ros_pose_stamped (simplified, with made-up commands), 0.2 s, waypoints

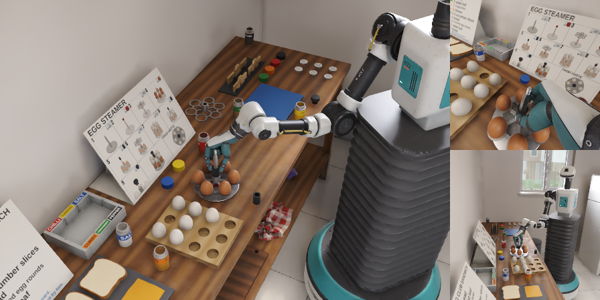R 635 -199 87, 26 35 -90, 80 -60 0, 10, tips 16 28 124, 16 62 125, 7 45 62, -10 43 56, -22 41 51. Base. Camera 1058 951 1268, -28 -69 -67, -92 38 -1
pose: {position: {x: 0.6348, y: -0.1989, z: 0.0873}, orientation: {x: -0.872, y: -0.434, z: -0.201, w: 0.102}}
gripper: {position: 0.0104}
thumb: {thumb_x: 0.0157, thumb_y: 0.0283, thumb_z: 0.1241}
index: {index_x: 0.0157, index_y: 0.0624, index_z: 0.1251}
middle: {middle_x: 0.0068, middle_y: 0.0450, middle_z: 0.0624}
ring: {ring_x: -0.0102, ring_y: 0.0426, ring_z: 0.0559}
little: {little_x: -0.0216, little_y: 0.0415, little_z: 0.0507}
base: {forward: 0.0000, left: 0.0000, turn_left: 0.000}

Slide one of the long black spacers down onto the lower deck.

pose: {position: {x: 0.6352, y: -0.1985, z: 0.0874}, orientation: {x: -0.872, y: -0.435, z: -0.200, w: 0.101}}
gripper: {position: 0.0221}
thumb: {thumb_x: 0.0155, thumb_y: 0.0194, thumb_z: 0.1242}
index: {index_x: 0.0155, index_y: 0.0724, index_z: 0.1252}
middle: {middle_x: 0.0068, middle_y: 0.0440, middle_z: 0.0674}
ring: {ring_x: -0.0102, ring_y: 0.0426, ring_z: 0.0589}
little: {little_x: -0.0216, little_y: 0.0415, little_z: 0.0537}
base: {forward: -0.0001, left: 0.0007, turn_left: 0.000}
